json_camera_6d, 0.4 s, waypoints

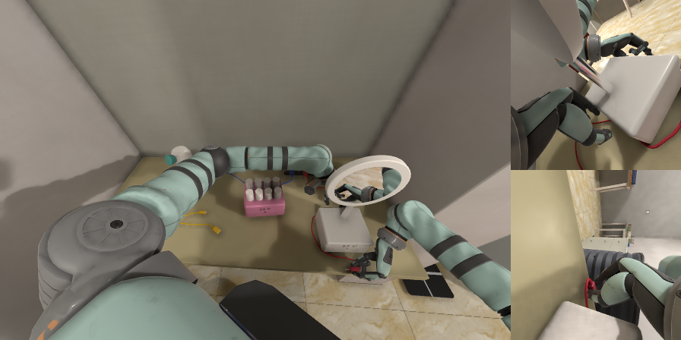R 291 283 497, -60 47 65, -15 73 -67, 0, tips 12 36 103, 12 56 106, 5 37 58. L 268 116 575, 6 68 73, -94 -20 26, 18, tips 13 -18 104, 13 -61 105, 6 -37 62. Base. Head 35 42. Camera 1384, -6 -68 -73
{"right": {"position": [0.291, 0.283, 0.497], "rotation": [0.788, 0.494, 0.368, -0.147, 0.731, -0.666], "gripper": 0.000, "thumb": [0.012, 0.036, 0.103], "index": [0.012, 0.056, 0.106], "middle": [0.005, 0.037, 0.058]}, "left": {"position": [0.268, 0.116, 0.575], "rotation": [-0.326, 0.705, -0.630, -0.943, -0.200, 0.265], "gripper": 0.018, "thumb": [0.013, -0.018, 0.104], "index": [0.013, -0.061, 0.105], "middle": [0.006, -0.037, 0.062]}, "base": [0.000, 0.000, 0.000], "head": [0.612, 0.732]}

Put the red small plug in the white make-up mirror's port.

{"right": {"position": [0.291, 0.286, 0.494], "rotation": [0.788, 0.493, 0.368, -0.148, 0.732, -0.665], "gripper": 0.000, "thumb": [0.013, 0.046, 0.099], "index": [0.015, 0.038, 0.100], "middle": [0.005, 0.037, 0.055]}, "left": {"position": [0.268, 0.117, 0.575], "rotation": [-0.331, 0.704, -0.629, -0.942, -0.204, 0.268], "gripper": 0.019, "thumb": [0.013, -0.018, 0.104], "index": [0.013, -0.061, 0.106], "middle": [0.006, -0.037, 0.062]}, "base": [0.000, 0.000, 0.000], "head": [0.611, 0.733]}
